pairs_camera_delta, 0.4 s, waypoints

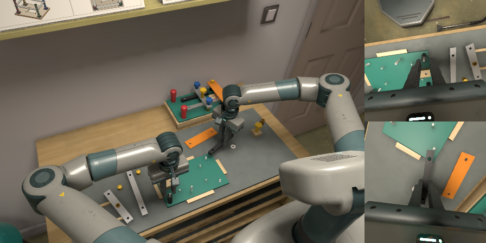R 179 86 1240, -3 69 72, -71 -52 47, 16. L -49 254 1031, -3 69 72, -91 28 -31, 25. Base. Camera 1014, 3 -69 -72

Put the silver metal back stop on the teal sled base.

R: position x=-72 y=+75 z=-87 rotation rx=-0.9 ry=+8.4 rz=+8.9 grip=-6 | L: position x=-96 y=-15 z=+13 rotation rx=-0.1 ry=+0.0 rz=-0.1 grip=+10 | base forward=+0 left=+0 turn_left=+0.0
